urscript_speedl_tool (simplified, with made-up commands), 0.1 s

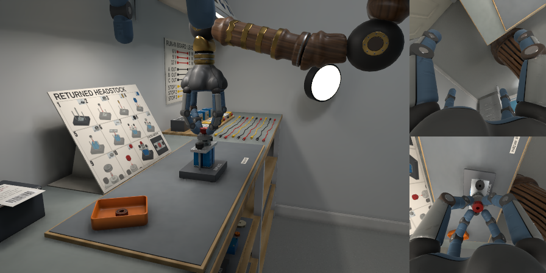R -1 165 829, 0 100 0, 56 0 -83, 33, tips 0 -26 179, 26 0 179, 0 26 179, -26 0 179. L -112 -47 249, 0 100 0, 15 0 99, 195, tips 0 110 179, 110 0 179, 0 -110 179, -110 0 179. Base. Camera 322, 0 23 97, 100 0 0

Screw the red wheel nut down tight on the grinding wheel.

right: speedl(in_tool([0.000, 0.000, 0.000, 0.00, 0.00, 0.00]), a=5)
right: rq_move(224)
right: set_thumb([0.000, 0.010, 0.000])
right: set_index([-0.010, 0.000, 0.000])
right: set_middle([0.000, -0.010, 0.000])
right: set_ring([0.010, 0.000, 0.000])
left: speedl(in_tool([0.000, 0.000, 0.000, 0.00, 0.00, 0.00]), a=5)
left: rq_move(0)
left: set_thumb([0.000, 0.000, 0.000])
left: set_index([0.000, 0.000, 0.000])
left: set_middle([0.000, 0.000, 0.000])
left: set_ring([0.000, 0.000, 0.000])
set_base([0.000, 0.000, 0.00])
